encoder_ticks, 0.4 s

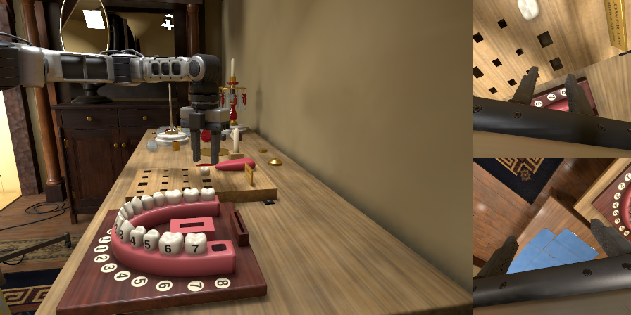R joints 120 28 -94 98 -62 96 -109, 395 -81 287, 0 0 -100, 0 100 0, 110. L joints 80 83 -80 94 89 -91 -78, 391 479 106, 0 0 -100, 100 1 0, 42. Torso joints 425. Base. Camera 779 -109 298, -44 86 -26, 89 46 1
3418,2368,977,3167,1344,3143,806,110,2958,2994,1143,3121,3060,1016,1155,42,425,0,0,2048

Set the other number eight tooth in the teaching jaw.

3419,2368,977,3167,1344,3143,806,110,2935,3056,1143,3109,3069,1042,1274,42,425,0,0,2048
